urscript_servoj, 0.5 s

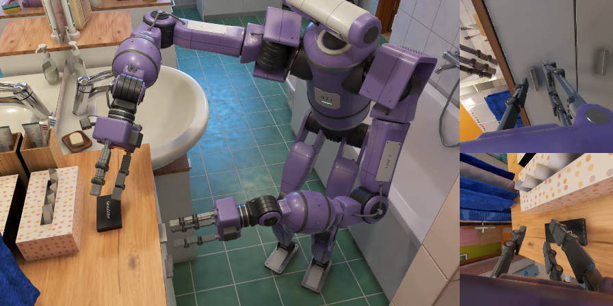R joints 104 90 -72 97 80 -40 -67, 771 -303 267, 75 20 -63, -60 -21 -77, 45. L joints 52 16 -29 96 -153 21 -93, 673 -169 92, 69 -72 -6, -4 5 -100, 37. Torso joints 412. Camera 1170 296 948, -64 -39 -66, -52 85 0
servoj([1.8104, 1.5706, -1.2547, 1.6874, 1.3895, -0.6934, -1.1638]) # right
rq_move(166) # right
servoj([0.9074, 0.2871, -0.5117, 1.6724, -2.6783, 0.3590, -1.6148]) # left
rq_move(182) # left
set_torso([0.412])

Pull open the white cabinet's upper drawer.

servoj([1.8578, 1.4361, -1.2598, 1.4738, 1.5457, -0.9022, -1.2967]) # right
servoj([0.9054, 0.2853, -0.5087, 1.6738, -2.6792, 0.3613, -1.6132]) # left
